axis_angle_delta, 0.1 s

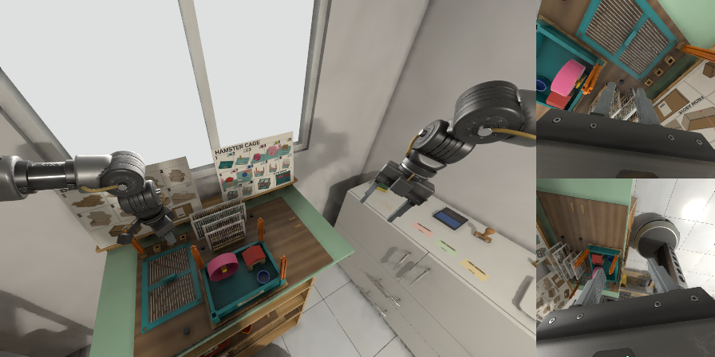R 461 -324 1247, 0 31 -95, -71 -68 -22, 70. L 507 308 1092, 10 4 -99, 64 76 10, 35. Base. Camera 137 -5 1626, 78 -4 -63, -5 -100 0

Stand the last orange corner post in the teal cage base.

right position: 0.0 0.0 0.0
left position: 1.0 5.0 -0.3; rotation: -0.03 -0.30 0.95 17.6
base: 0.0 0.0 0.0
